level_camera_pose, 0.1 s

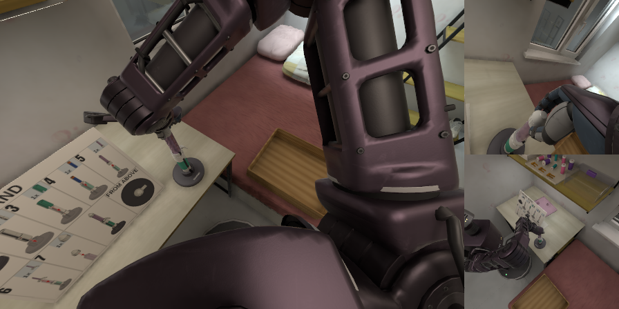R -180 322 260, -21 98 0, -1 0 100, 22, tips 12 19 104, 20 54 105, 4 54 105, -9 36 47, -18 35 43. Base. Camera 1360, 0 87 50, 100 0 0
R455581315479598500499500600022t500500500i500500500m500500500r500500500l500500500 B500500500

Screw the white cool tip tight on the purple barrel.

R455581315479598498490500600024t500498500i500502500m500502500
